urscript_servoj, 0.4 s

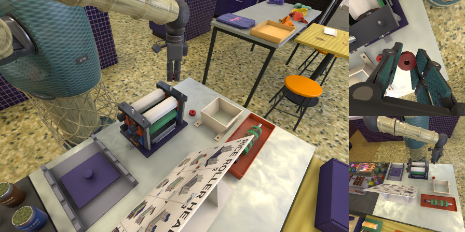R joints 125 14 66 108 -60 -68 46, 609 125 1020, 0 1 -100, -57 82 0, 27. Torso joints 582. Base. Camera 914 -418 1432, -32 60 -73, 86 51 5
servoj([2.1749, 0.2512, 1.1525, 1.8772, -1.0522, -1.1953, 0.7969])
rq_move(195)
set_torso([0.582])
set_base([0.000, 0.000, 0.0000])

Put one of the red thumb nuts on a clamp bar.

servoj([2.1944, 0.4076, 1.2045, 1.9350, -1.0512, -1.3046, 0.4572])
rq_move(255)
